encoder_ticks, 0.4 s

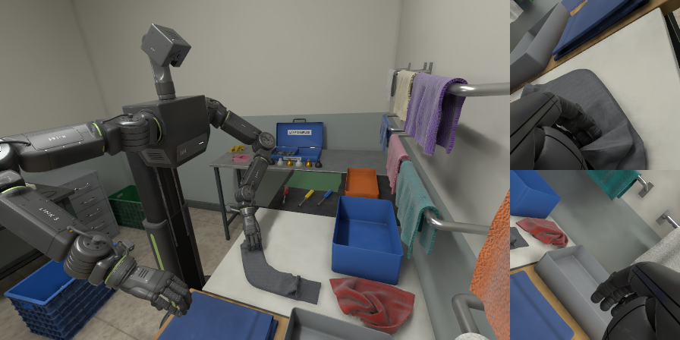R joints 73 109 -112 113 -25 6 99, 358 -463 1002, 25 7 -97, 93 25 26, 60, tips 12 3 104, 17 76 105, 3 76 105, -11 77 102, -24 77 91. L joints 53 24 -113 101 6 -38 62, 337 -39 815, 2 -3 -100, -53 85 -4, 47, tips 12 -9 105, 18 -69 105, 3 -69 105, -11 -70 102, -24 -71 92. Torso joints 857. Base. Camera 701 -718 1447, -38 84 -38, 92 38 -9
2881,3291,772,3339,1766,2121,3169,60,12,3,104,17,76,105,3,76,105,-11,77,102,-24,77,91,2646,2324,760,3198,2119,1613,2756,47,12,-9,105,18,-69,105,3,-69,105,-11,-70,102,-24,-71,92,857,0,0,2048

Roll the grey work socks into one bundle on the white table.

2881,3290,773,3338,1767,2121,3170,60,12,3,104,17,75,105,3,76,105,-11,76,102,-23,77,91,2645,2312,762,3181,2124,1619,2754,42,13,-13,105,18,-65,105,4,-66,105,-11,-66,102,-24,-69,92,857,0,0,2048
